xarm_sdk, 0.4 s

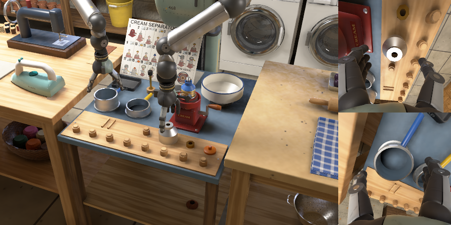R 457 -264 96, 0 0 -100, -57 82 1, 126, tips 0 -76 145, 23 74 146, 0 74 147, -23 74 146. L 594 103 105, -2 0 -100, 100 6 -2, 115, tips 0 67 145, 23 -65 147, 0 -66 146, -23 -65 147. Base. Camera 1735 573 1010, -76 -31 -58, -37 93 -1
right.set_servo_cartesian([456.9, -264.0, 96.2, 179.7, -0.1, -144.9])
right.set_gripper_position(850)
right.move_thumb(0.0, -75.9, 144.9)
right.move_index(23.0, 73.8, 146.5)
right.move_middle(0.0, 73.6, 146.8)
right.move_ring(-23.0, 74.0, 146.4)
left.set_servo_cartesian([594.2, 103.1, 105.1, -179.1, -0.2, 93.3])
left.set_gripper_position(774)
left.move_thumb(0.0, 66.9, 145.3)
left.move_index(23.0, -65.2, 146.9)
left.move_middle(0.0, -65.6, 146.3)
left.move_ring(-23.0, -64.8, 147.1)
base.move(0.0, 0.0, 0.0)

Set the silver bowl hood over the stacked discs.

right.set_servo_cartesian([457.3, -263.7, 96.2, 179.6, -0.1, -144.9])
right.move_thumb(0.0, -75.8, 144.9)
right.move_index(23.0, 73.0, 146.7)
right.move_middle(0.0, 73.3, 146.8)
right.move_ring(-23.0, 74.0, 146.5)
left.set_servo_cartesian([591.1, 104.3, 75.7, -179.2, -0.2, 93.5])
left.set_gripper_position(661)
left.move_thumb(0.0, 57.5, 144.4)
left.move_index(23.0, -57.1, 146.0)
left.move_middle(0.0, -56.2, 146.4)
left.move_ring(-23.0, -57.8, 146.1)
base.move(0.1, 0.1, 0.0)
